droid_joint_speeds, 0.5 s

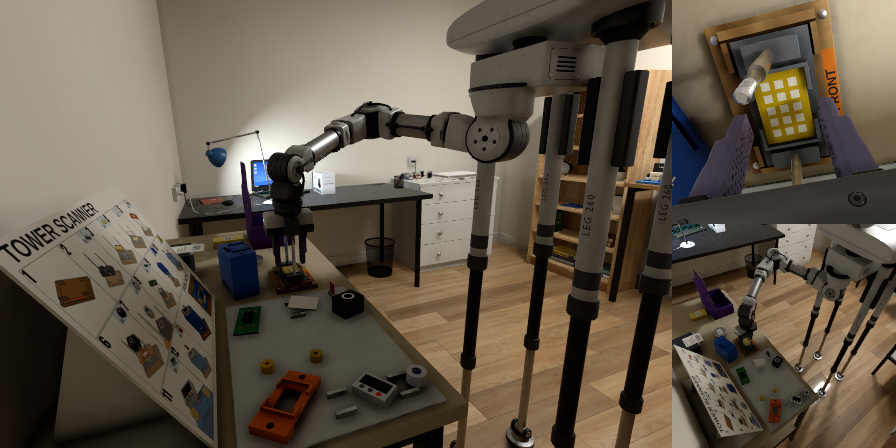R joints 71 100 -105 109 -89 76 -51, 690 -171 875, 0 -9 -100, -100 3 0, 49. Torso joints 667. Base. Camera 862 607 1160, -34 -91 -24, -93 36 -3

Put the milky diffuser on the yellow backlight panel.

[-0.26, 0.12, 0.10, 0.15, 0.05, 0.16, -0.60, 0.55, 0.000, 0.000, 0.000, 0.000]
